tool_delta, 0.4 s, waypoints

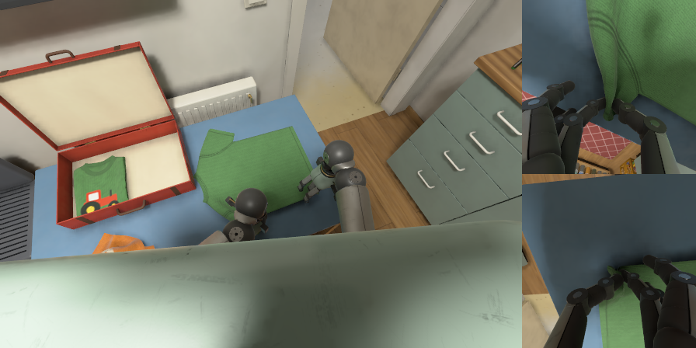R 205 767 315, 0 100 -1, -93 0 -36, 0, tips 0 11 137, 23 57 147, 0 21 152, -23 58 146. L -25 763 175, -1 100 -2, 66 2 75, 1, tips 0 12 144, 23 -57 147, 0 -6 148, -23 -57 147. Base. Head -5 64. Camera 800, 0 90 44, 100 0 0

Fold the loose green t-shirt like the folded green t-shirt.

R503499502500500500500t500513489i500500500m500462483r500500500 L495498505501500498501t500490496i500500500m500511495r500500500 B500500500
